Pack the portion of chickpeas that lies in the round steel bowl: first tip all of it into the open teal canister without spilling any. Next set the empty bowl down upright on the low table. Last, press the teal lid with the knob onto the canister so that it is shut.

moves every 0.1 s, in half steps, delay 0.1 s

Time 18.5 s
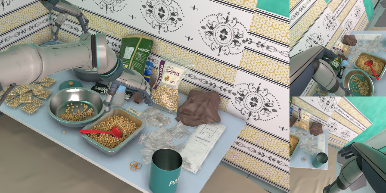C537 R503660456500600500587500549093t515490622i521603619m504605623r487605619l472601598e439589371 L451661548501600501413501450093t515510622i521397619m504395623r487394619l472398598e379573480

hold
R500504500 L500504500
R500516500e500516500 L500516500e500516500
R500534500e500534500 L500534500e500534500
R500548500e500544500 L500546500e499544502
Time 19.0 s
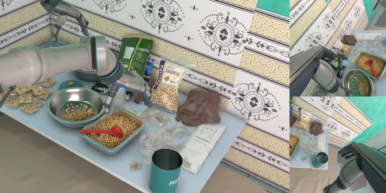C537 R503663456500600500587500549093t515490622i521603619m504605623r487605619l472601598e439590371 L451664547501600500413501450093t515510622i521397619m504395623r487394619l472398598e379575481

R500554500e501544503 L500554500e501544507
R500550500e502544501 L500550500e501544503
R500540500e500542500 L502542501e500542500
R500542500e500542500 L500542500e500542500
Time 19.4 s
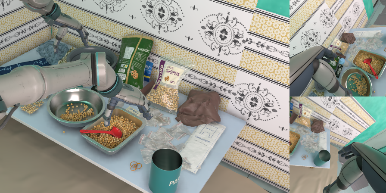C537 R503674456500600500587500549093t515490622i521603619m504605623r487605619l472601598e440599371 L451675548501600500413501450093t515510622i521397619m504395623r487394619l472398598e380584481

R500542500e500542500 L500542500e500542500
R500540500e500540500 L500540500e499540497
R500534500e499540497 L500534500e498542495
R500522500e497534496 L500520500e498536492
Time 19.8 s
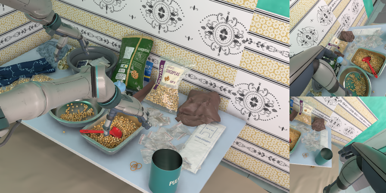C537 R503684456500600500587500549093t515490622i521603619m504605623r487605619l472601598e439611371 L451684548501600500413501450093t515510622i521397619m504395623r487394619l472398598e380595481

L500506500
hold
R500498500
hold
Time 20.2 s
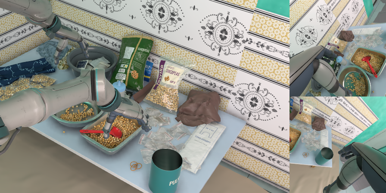C537 R503684456500600500587500549093t515490622i521603619m504605623r487605619l472601598e439613371 L451685548501600501413501450093t515510622i521397619m504395623r487394619l472398598e379598480

hold
R493506508501496498500t500510500i500491503m500489500r500489500l500493504
R485514519502492496500t500512500i500489503m500488500r500488500l500492504
R474526536504488493500t500511500i500489503m500488500r500489499l501491504
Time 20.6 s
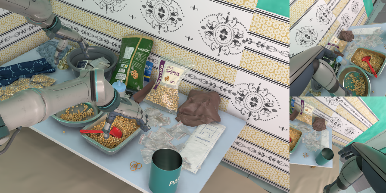C537 R502686458501600501585498552084t515498622i521597621m504597623r488597620l472596601e439613371 L451685548501600501413501450093t515510622i521397619m504395623r487394619l472398598e379598480

R465538552506482489500t500511500i500489502m500489500r500490499l501491504
R457548563505476487500t500511500i500490501m500488500r500489500e511496538
R452552567506474485500t500510500i500487501m500488500r500487500l500493502e516500543
R448552572508474486500t500507500i500488500m500488500r500488500l500490503e522508544
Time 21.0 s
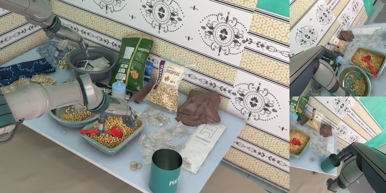C537 R495693468509599504577490563061t515509622i521585623m504585623r488586619l472588605e440611377 L451685548501600501413501450093t515510622i521397619m504395623r487394619l472398598e379598480

R447552573509474487500t500506500i500491500m500495500r500495500l500491502e534526539
R449552573509472484500t500505500m500495500r500495500l500493502
R451550569509474484500t500506500l500497501
R450550571509474484500t500500499i500496499m500497499l500498500
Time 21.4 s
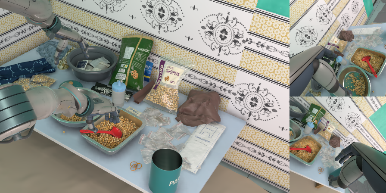C537 R484705485518598512561479576044t515517622i521574623m504576623r488576619l472578607e447616386 L451685548501600501413501450093t515510622i521397619m504395623r487394619l472398598e379597480

R452550572509474484500t501515496i499489498m500493498
R454550573509472484500t500502500i500501500m500499500
R452550572509472484500m500501501
R453552570509474484500
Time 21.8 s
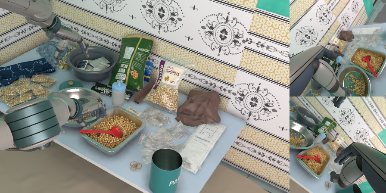C537 R474716500526594521542469585032t515524621i521570622m504572622r488575619l472576607e456630395 L451685548501600501413501450093t515510622i521397619m504395623r487394619l472398598e379597480

R453552570509474484500i500502500
R453552570508474486500
R454550568508474486500
R459544562508476486500e513608523
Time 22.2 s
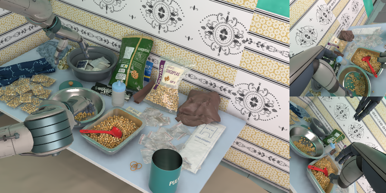C537 R462728518530589533519460590038t515521622i521574623m504574623r488575619l472576607e461648409 L451685548501600501413501450093t515510622i521397619m504395623r487394619l472398598e379597480

R467536553507480488500e512660486
R475532546507484488500e495692468
R481532544507484488500e465696472
R481536544507484488500e439682487
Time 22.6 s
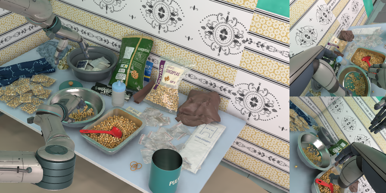C537 R454735528532586540504456590038t515521622i521574623m504574623r488575619l472576607e462674407 L451685548501600501413501450093t515510622i521397619m504395623r487394619l472398598e379598480

R481536540506484489500e430640503
R482534533503486490500e439598512
R486524526504490493500e457558513
R492512514e477526508
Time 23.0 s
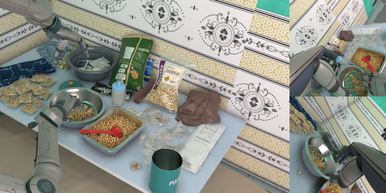C537 R449742537533582547490454588038t515521622i521574623m504574623r488575619l472576607e448707408 L451685548501600500413501450093t515510622i521397619m504395623r487394619l472398598e379598480

Re492510502
hold
hold
R501510503e487514500
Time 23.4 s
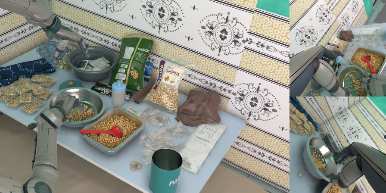C537 R449743538533582547489453588038t515521622i521574623m504574623r488575619l472576607e447708408 L451685548501600500413501450093t515510622i521397619m504395623r487394619l472398598e379598480

R501522503e472530501
R502538505e457544504
R501550510501500498500e445550509
R501556512499500497500e441546516
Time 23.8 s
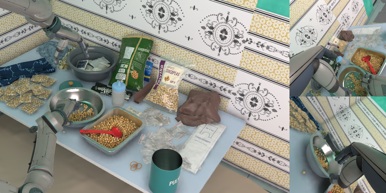C537 R449749539533582547489453588038t515521622i521574623m504574623r488575619l472576607e441713408 L451685548501600500413501450093t515510622i521397619m504395623r487394619l472398598e379598480

R500558516e445536522
R502552522e453524529
R501548523e462514532
R499540522e471506532
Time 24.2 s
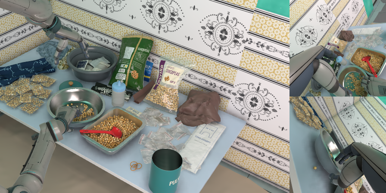C537 R449760543533582547489454588038t515521622i521574623m504574623r488575619l472576607e430721413 L451685548501600501413501450093t515510622i521397619m504395623r487394619l472398598e379598480

R501530519e479502527
R501522514
R500512509
hold
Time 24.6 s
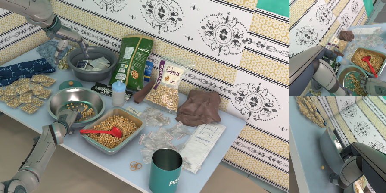C537 R449766547533582547489454588037t514522622i521574623m504574623r488575619l472576607e425721419 L451685548501600501413501450093t515510622i521397619m504395623r487394619l472398598e379597480

hold
R500504500t501504500i500496500m500494499r500495500l500489501
Rt501504500
Rt501504500m500494500r500495500
Rt501503500i500496500m500496500r500495500l501495500
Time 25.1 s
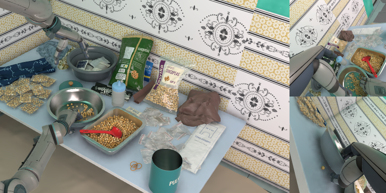C537 R449767547534582547489454588029t514526622i521571623m504569622r488570619l472567608e425721420 L451685548501600500413501450093t515510622i521397619m504395623r487394619l472398598e379597480

Rt501503500m500496500r500495500l500492500
Rt501503500i500496500m500495500r500495500l500492500
Rt500503500i500496500m500496500r500495500l500493499
Rt500504500i500496500m500496500r500495500l500494499
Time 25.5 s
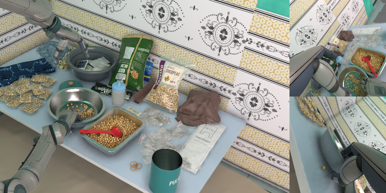C537 R449767547533582547489454588021t515529622i521566623m504563623r488564619l472559608e425721420 L451685548501600500413501450093t515510622i521397619m504395623r487394619l472398598e379597480

Rt500504500i500496500m500495500r500495500l501500500
Rt500504500i500496499r500495500l500503500
Rt500504500i500496499m500496500r500495500
Rt500504500m500495500r500495500
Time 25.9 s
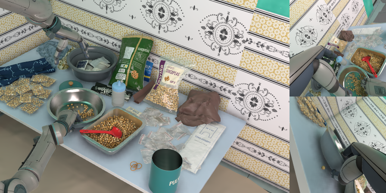C537 R449767547534582547489454588012t515533622i521561622m504558623r488558619l472558607e425721420 L451685548501600501413501450093t515510622i521397619m504395623r487394619l472398598e379597480

Rt500504500i500499500r500495500l500502500
Rt500504500m500495500r500496500l500503500
Rt500504500r500497500
Rt500502500i500502500m500499500r500499500l500502500
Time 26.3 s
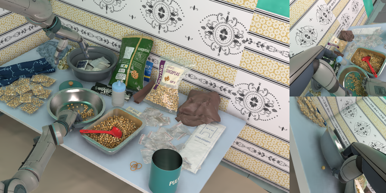C537 R449767547533582547489454588004t515537622i521560622m504553623r487553620l472561607e425721420 L451685548501600501413501450093t515510622i521397619m504395623r487394619l472398598e379597480

Rt502515494i500496499m500496498r500499499l500502500
Rt504530483i499486496m501491495
Rt507540472i499479492m501487492r501497498
Rt506536475m501485491r501492496
Rt506537475i500482492m500482491r501491496l500499500
